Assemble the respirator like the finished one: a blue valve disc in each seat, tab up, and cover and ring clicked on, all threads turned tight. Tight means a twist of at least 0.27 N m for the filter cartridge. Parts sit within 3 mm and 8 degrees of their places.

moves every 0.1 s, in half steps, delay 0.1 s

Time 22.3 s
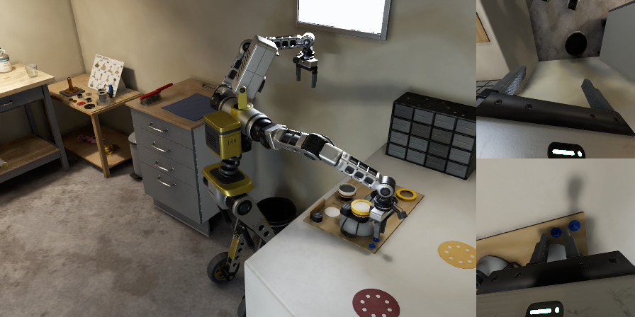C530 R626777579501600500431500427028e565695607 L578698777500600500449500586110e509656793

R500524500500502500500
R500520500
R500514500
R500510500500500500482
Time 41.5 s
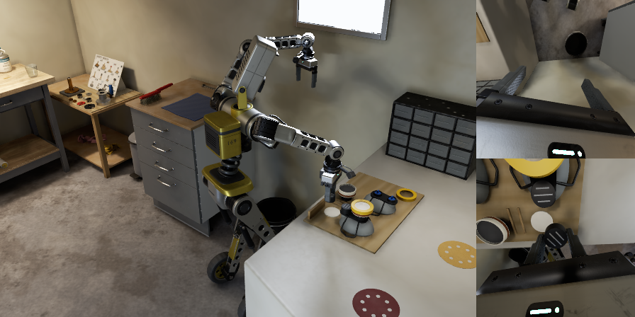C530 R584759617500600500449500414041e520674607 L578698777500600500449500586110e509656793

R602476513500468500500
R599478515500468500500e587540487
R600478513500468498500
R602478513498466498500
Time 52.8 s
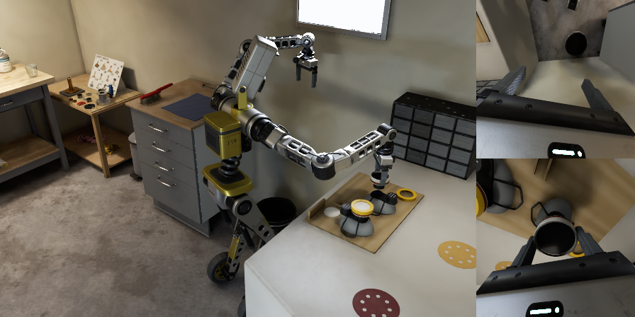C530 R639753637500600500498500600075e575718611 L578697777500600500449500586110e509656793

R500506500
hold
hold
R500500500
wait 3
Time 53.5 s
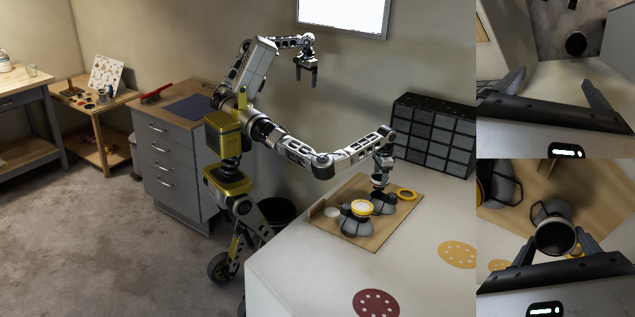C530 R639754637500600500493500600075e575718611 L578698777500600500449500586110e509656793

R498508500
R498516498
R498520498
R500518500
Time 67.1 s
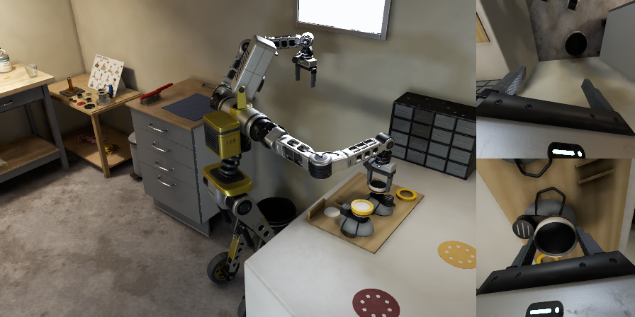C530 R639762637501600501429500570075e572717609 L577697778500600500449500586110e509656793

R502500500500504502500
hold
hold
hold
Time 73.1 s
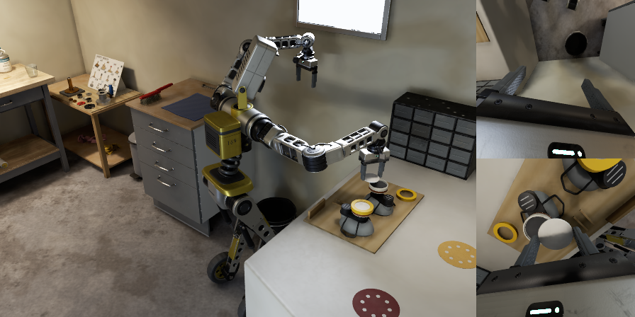C530 R631748636500600500403500476066e568709606 L578698777500600500449500586110e509656793

R531510507
R516514504
R504514501
R500512500
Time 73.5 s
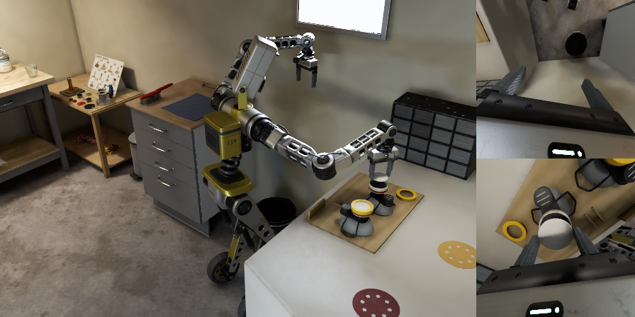C530 R639749637500600500403500476066e576719612 L578698777500600500449500586110e509656793

R500508500
hold
hold
hold
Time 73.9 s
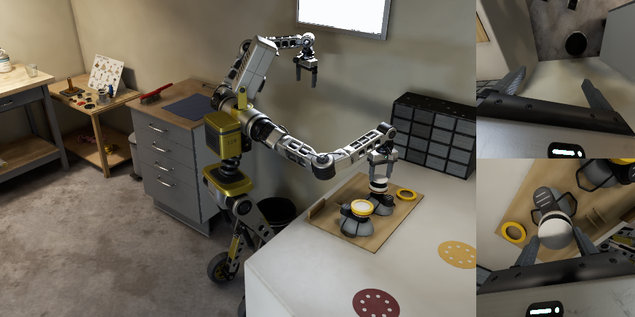C530 R639751637500600500403500476066e575718612 L578698777500600500449500586110e509656793

R500508498
R502514498
R502516500
R500516500
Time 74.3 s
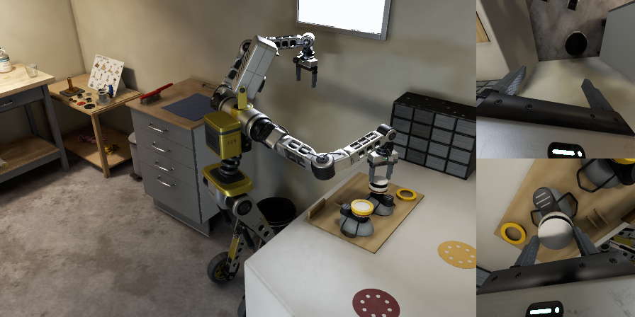C530 R639753637500600500403500476066e575718611 L578698777500600500449500586110e509656793

R500514500
R500512500
R500510500
R500508500
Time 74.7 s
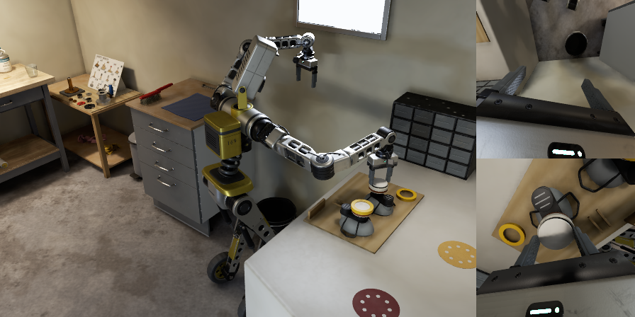C530 R639756637500600500403500476066e574718611 L578698777500600500449500586110e509656793

hold
hold
hold
R500500500502502500513
hold
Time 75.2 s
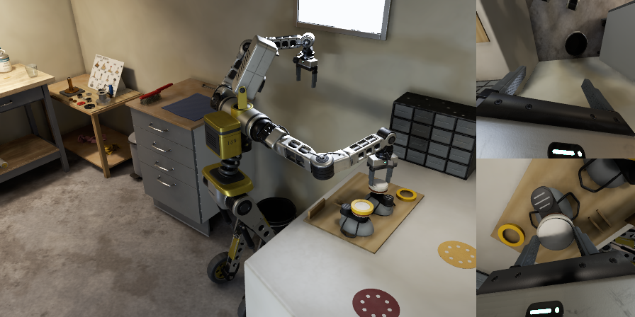C530 R639757637500600500403500476066e574718610 L578698777500600500449500586110e509656793

R500500500500500500500
hold
hold
hold
R503482503498496500500
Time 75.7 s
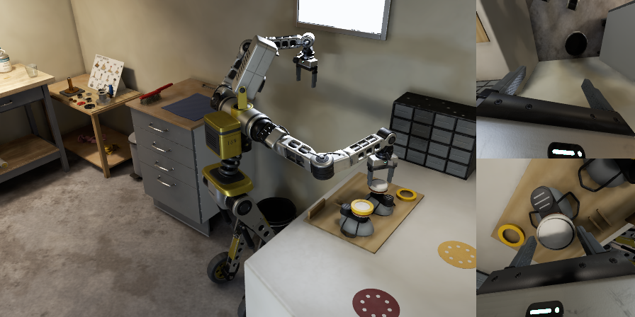C530 R639757637500600500403500476079e574718610 L578698777500600500449500586110e509656793

R513468505496492499503
R540472515496486499500
R568484526494480499505e564522568
R586498536492476498500e569502582
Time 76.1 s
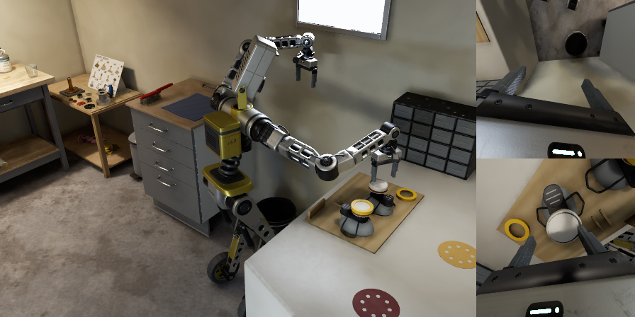C530 R645752640501600498405500468087e580723616 L578697777500600500449500586110e509656793

R595504540491474496506e571492594
R599516543491472494500e565486601
R596528538491472494506
R577554530491472494500
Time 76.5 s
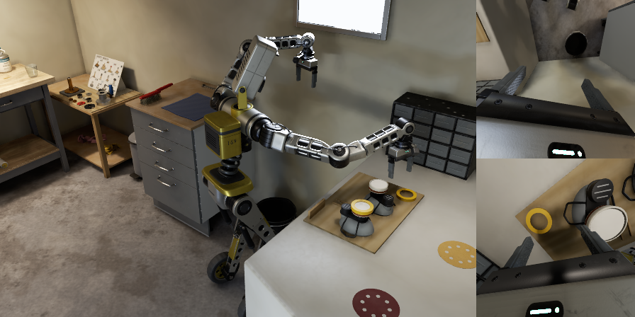C530 R666754649504600493413500450099e595721636 L578698778500600500449500586110e509656793

R557578521492472492500
R533584510492474492500
R514574501493476494500
R505552497495482495500
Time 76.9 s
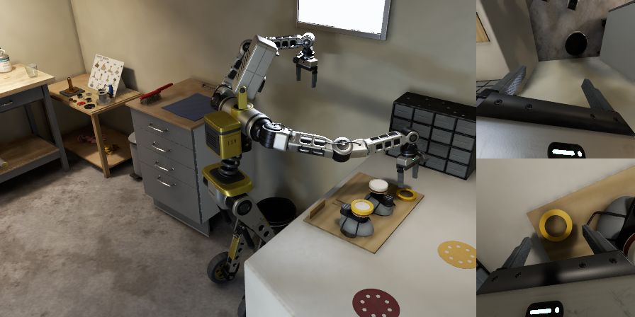C530 R676769653510599488425499433099e600722650 L578698777500600500449500586110e509656793

R500530498499490496500
R500518498500496498500
R500512498
hold
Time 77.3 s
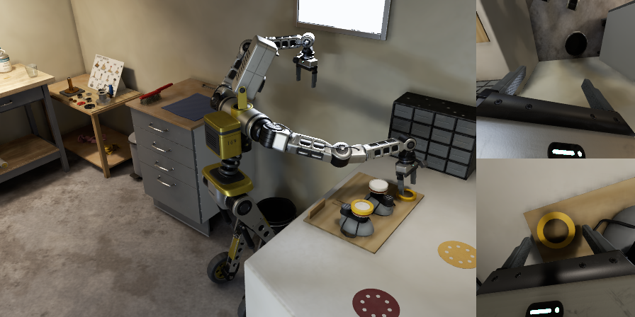C530 R676776652513598487430500428099e598727647 L578698777500600500449500586110e509656793

hold
hold
R502516500
R502530500
R500532500
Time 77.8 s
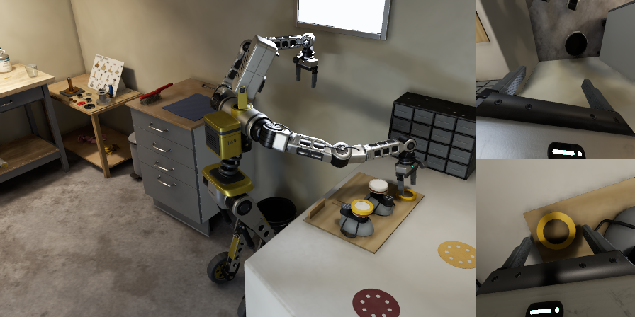C530 R676777652513598488430500429099e598727648 L578698777500600500449500586110e509656793

R500526500
R500518500
R500512500
hold
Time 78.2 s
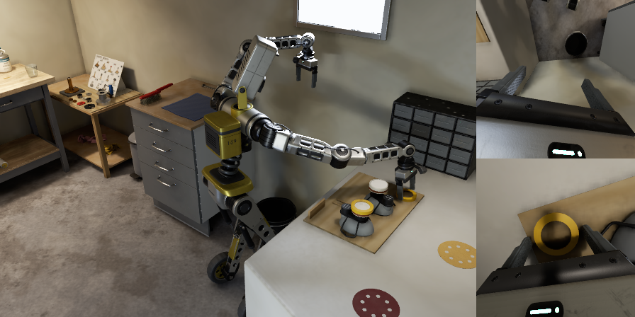C530 R676783652513598487430500429099e598729649 L578698777500600500449500586110e509656793

R500502500
R500500500500500500482
hold
hold
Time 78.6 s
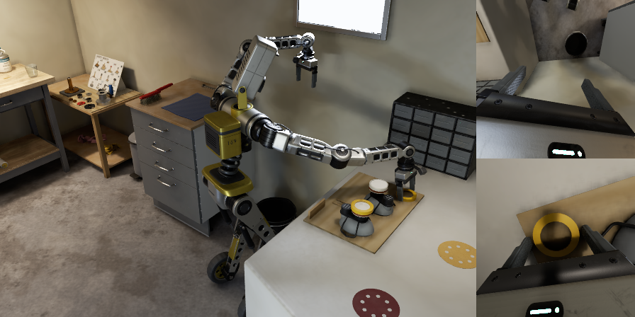C530 R677784652513598488430500429085e598730649 L578698777500600500449500586110e509656793

hold
R500500500500500500496
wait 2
R500480500500500500490
R500458500
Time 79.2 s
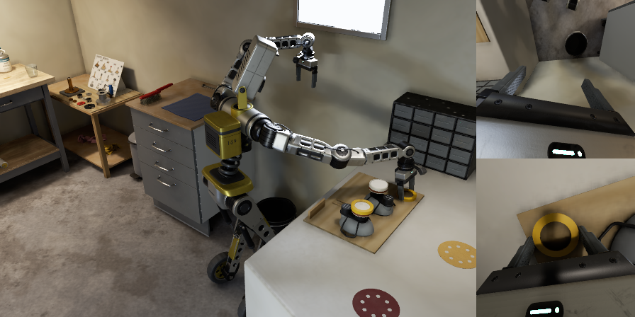C530 R676783652513598487430500429084e598730649 L578698777500600500449500586110e509656793

R498436500
R493420496
R478412491
R459412482
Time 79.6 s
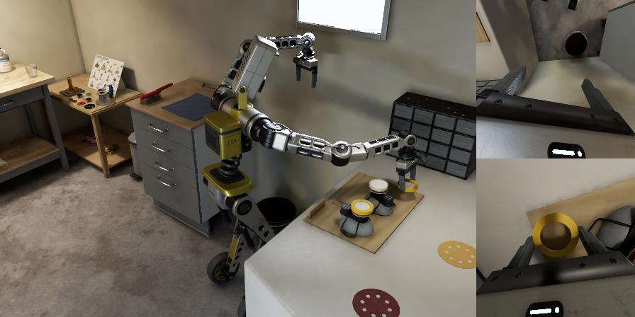C530 R675768652513598487430500428083e598725646 L578698778500600500449500586110e509656793

R434426473
R417444467
R408456464
R406464464
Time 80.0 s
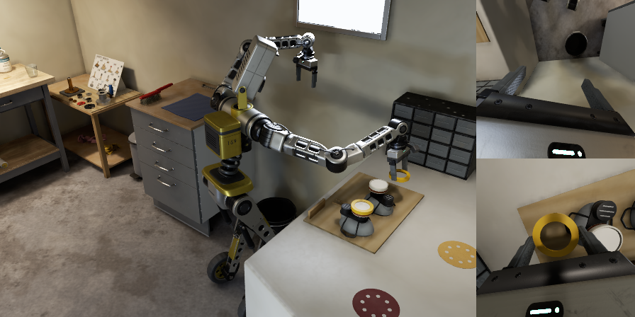C530 R660753646514598487430500428083e591722630 L578698777500600500449500586110e509656793

R412472465
R423482470
R443496479
R464508488
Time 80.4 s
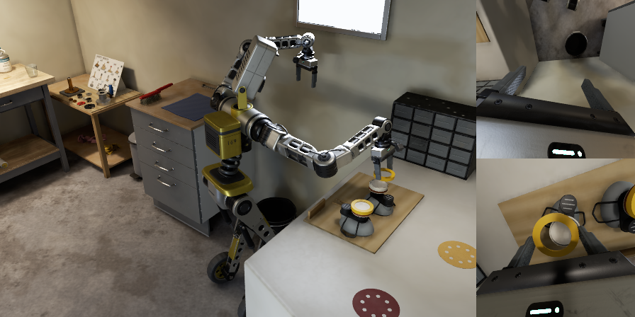C530 R644748639514598487430500429083e577717613 L578698777500600500449500586110e509656793

R483516494
R495518497
R500514500
R500508498
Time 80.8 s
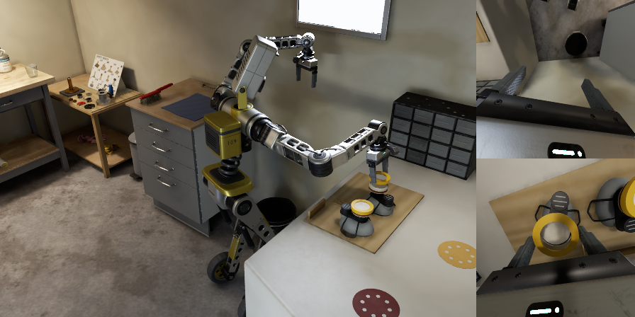C530 R639751637513598487430500428083e571713608 L578698777500600500449500586110e509656793

hold
R500500500
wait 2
R502510500
R502518498
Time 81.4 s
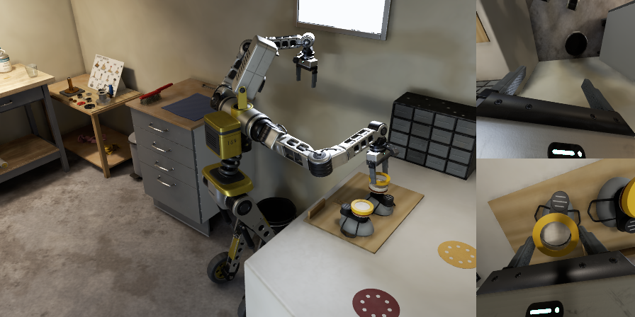C530 R639751637513598488430500429083e571713608 L578698777500600500449500586110e509656793

R500520498
R500518500
R500518500
R500514500
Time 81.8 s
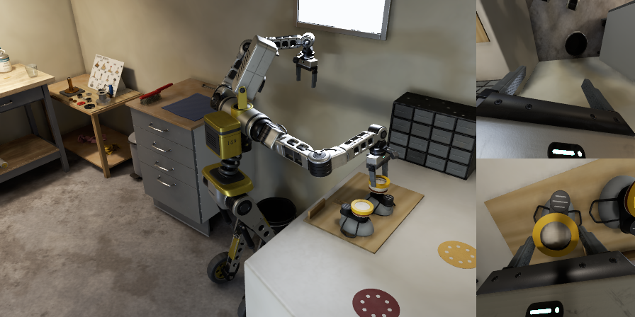C530 R639755637513598487430500429083e571713608 L578698777500600500449500586110e509656793

R500512500
R500510500
R500510500
R500510500
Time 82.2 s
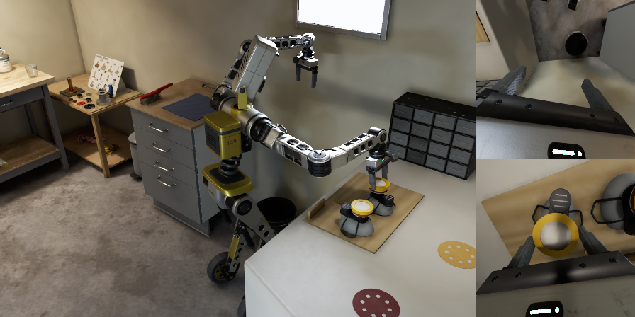C530 R639758637513598488430500429083e570713608 L578698777500600500449500586110e509656793

R500516500
R500522500
R500528500
R500532500
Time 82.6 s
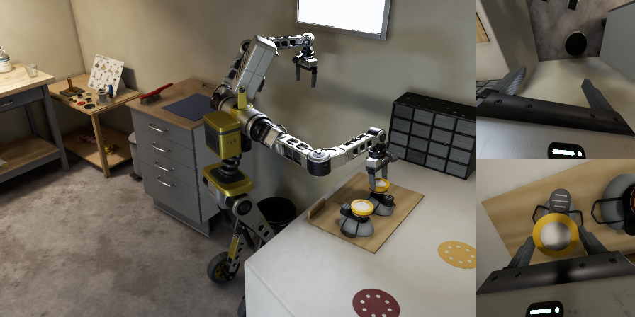C530 R639758637514598487430501429083e570713608 L577697778500600500449500586110e509656793

R500540500
R500546500
R500546500
R500544500501498506500
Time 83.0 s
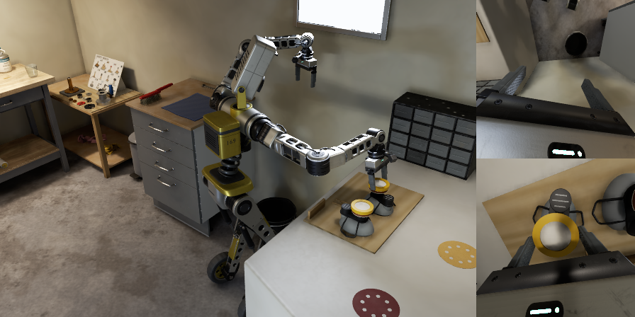C530 R639759637515598487430502429084e569712607 L577697778500600500449500586110e509656793

R500542500
hold
R500538500
R500528500
R500516500
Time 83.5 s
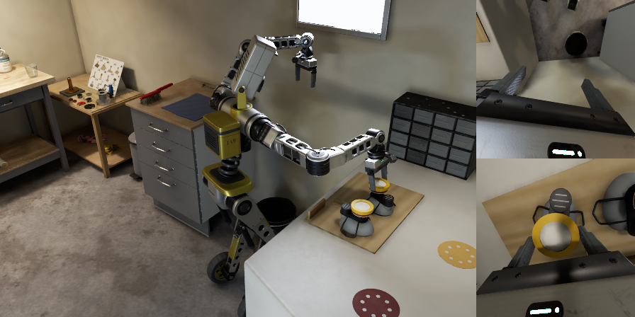C530 R639759637515598487430502429084e569712607 L577698778500600500449500586110e509656793

R500508500
R500500500
R500496500
R498492500
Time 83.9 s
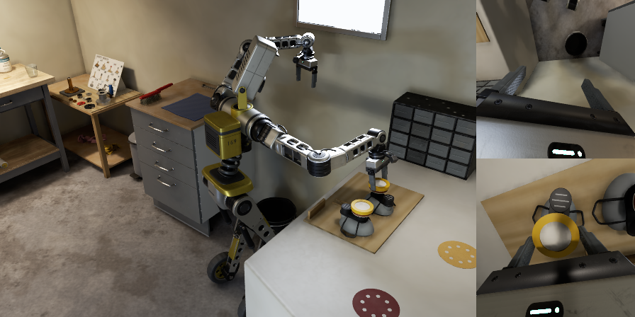C530 R639759637514598488430501428084e570713607 L578698777500600500449500586110e509656793

hold
hold
hold
R502502500
R500504500
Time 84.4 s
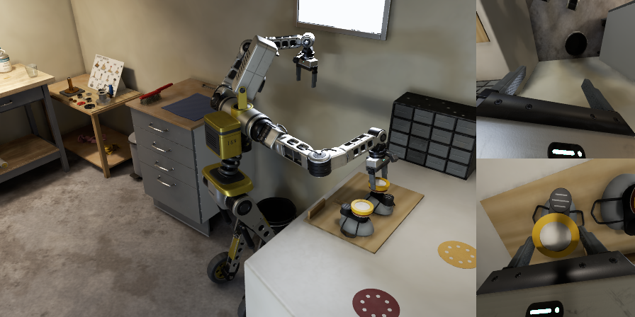C530 R639758637513598488430500428084e570713608 L578697777500600500449500586110e509656793

R500504500
R500502500
hold
R500502500
hold
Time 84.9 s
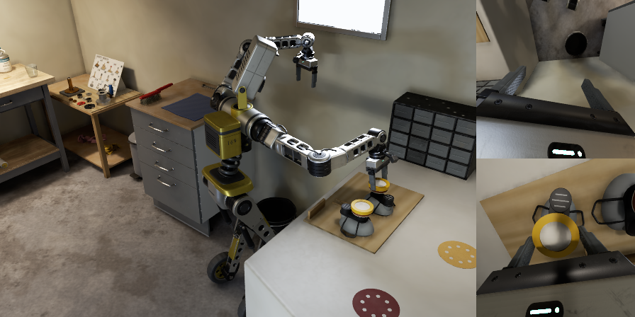C530 R639759637513598488430500428084e570713608 L578697777500600500449500586110e509656793

hold
R500500500500500500513
hold
R500498500
hold
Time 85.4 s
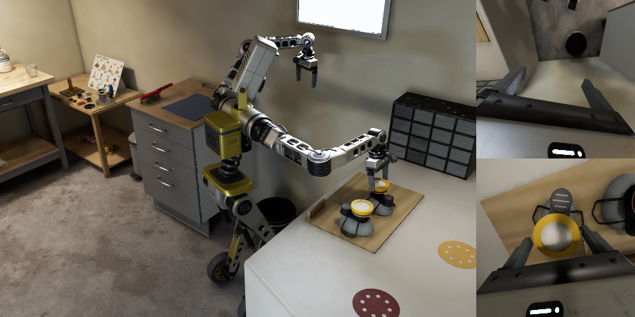C530 R639759637513598488430500428097e570713608 L578698777500600500449500586110e509656793

hold
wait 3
R500484500
R498464502500500500506
R491444502502500502500
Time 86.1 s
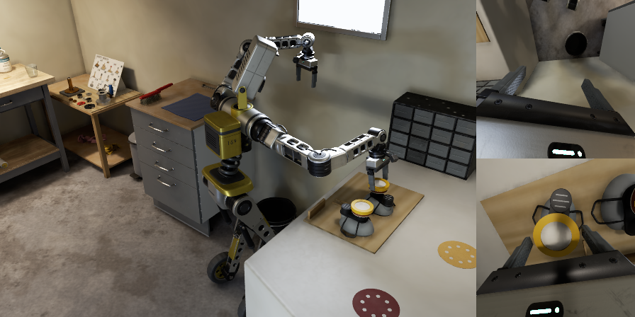C530 R639757637513598488430500428097e570713608 L578698777500600500449500586110e509656793

R480434506503500505506
R453444516506500508500
R422462525508500508500
R407478528510500510500
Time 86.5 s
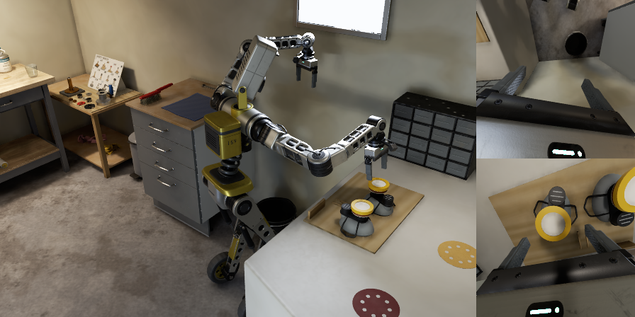C530 R634745639510599490430500428109e570712607 L578698777500600500449500586110e509656793

R408490526510500510500
R427498522510500510500
R449500517510500510500
R473502510506500508500
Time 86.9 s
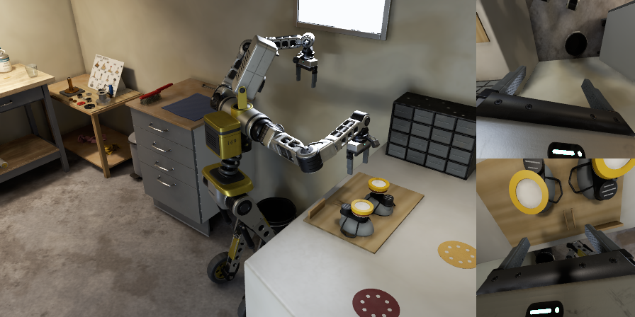C530 R615741644503600497431500428109e559704602 L578698777500600500449500586110e509656793

hold
hold
hold
hold
